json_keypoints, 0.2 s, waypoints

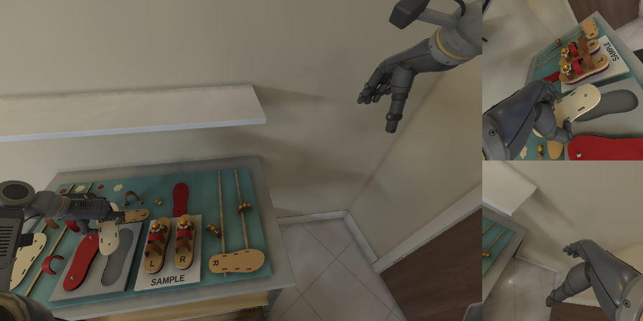R 483 -255 481, 0 0 -100, 100 0 0, 96, tips 15 -12 123, 21 106 124, 4 106 125, -13 107 122, -28 104 102. L 386 441 105, 1 0 -100, -48 88 -1, 33, tips 15 -14 111, 15 -79 110, 6 -45 63, -10 -42 56, -22 -41 51. Base. Camera 116 5 669, 73 4 -68, 5 -100 0
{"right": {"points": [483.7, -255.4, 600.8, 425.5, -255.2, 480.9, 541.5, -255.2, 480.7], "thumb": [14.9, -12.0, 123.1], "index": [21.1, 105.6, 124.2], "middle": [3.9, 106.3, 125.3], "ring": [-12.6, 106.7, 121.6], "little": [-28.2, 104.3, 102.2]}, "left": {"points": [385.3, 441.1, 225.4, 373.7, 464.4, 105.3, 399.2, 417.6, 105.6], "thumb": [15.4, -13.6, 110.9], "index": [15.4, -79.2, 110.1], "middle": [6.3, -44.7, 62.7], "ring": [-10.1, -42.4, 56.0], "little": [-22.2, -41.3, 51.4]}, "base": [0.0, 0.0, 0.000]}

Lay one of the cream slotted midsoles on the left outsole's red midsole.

{"right": {"points": [483.6, -255.4, 600.6, 425.4, -255.3, 480.7, 541.4, -255.3, 480.6]}, "left": {"points": [352.0, 476.2, 212.7, 346.1, 493.6, 92.6, 359.1, 457.9, 92.7], "thumb": [15.2, -24.4, 108.8], "index": [16.6, -69.1, 107.8], "middle": [6.2, -44.7, 62.7], "ring": [-10.3, -42.7, 56.4], "little": [-21.7, -41.3, 52.0]}, "base": [0.0, -0.1, 0.000]}
